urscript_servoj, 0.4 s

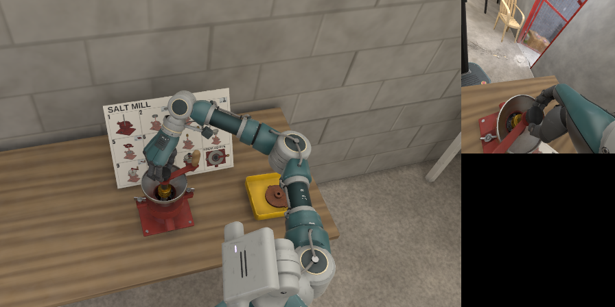R joints 87 38 -79 73 120 -86 -72, 569 -105 1011, 0 0 -100, -30 95 0, 31, tips 14 22 124, 24 68 126, 6 68 125, -10 40 60, -21 39 54. Torso joints 676. Base. Camera -87 302 2153, 42 -43 -80, -61 -78 10
servoj([1.5211, 0.6693, -1.3854, 1.2808, 2.0991, -1.5066, -1.2509])
rq_move(172)
set_thumb([0.014, 0.022, 0.124])
set_index([0.024, 0.068, 0.126])
set_middle([0.006, 0.068, 0.125])
set_ring([-0.010, 0.040, 0.060])
set_little([-0.021, 0.039, 0.054])
set_torso([0.676])
set_base([0.000, 0.000, 0.0000])

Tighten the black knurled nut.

servoj([1.6115, 0.8914, -1.5202, 1.6948, 1.7609, -1.0166, -0.2686])
rq_move(212)
set_thumb([0.017, 0.041, 0.120])
set_index([0.022, 0.057, 0.123])
set_middle([0.005, 0.059, 0.121])
set_ring([-0.010, 0.041, 0.057])
set_little([-0.021, 0.040, 0.052])
set_torso([0.671])
set_base([0.000, 0.000, 0.0005])
